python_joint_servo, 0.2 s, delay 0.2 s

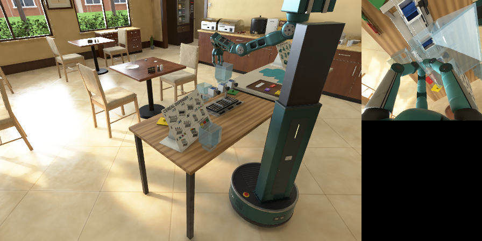R joints -33 57 51 -34 -95 -129, 580 258 1090, -15 -8 -99, -88 47 9, 0, tips 0 -6 151, 10 5 153, -6 3 152. Torso joints 798. Base. Camera -1120 879 1613, 85 -14 -51, -18 -98 -2
arm.servo_j([-0.582, 0.994, 0.892, -0.588, -1.658, -2.249])
arm.gripper.move(0.000)
arm.move_thumb(0.000, -0.006, 0.151)
arm.move_index(0.010, 0.005, 0.153)
arm.move_middle(-0.006, 0.003, 0.152)
torso.move(0.798)
base.move(0.000, 0.000, 0.000)

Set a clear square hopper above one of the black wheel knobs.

arm.servo_j([-0.572, 1.041, 0.773, -0.577, -1.644, -2.202])
arm.gripper.move(0.028)
arm.move_thumb(0.000, 0.015, 0.137)
arm.move_index(-0.023, -0.013, 0.127)
arm.move_middle(0.022, -0.012, 0.128)
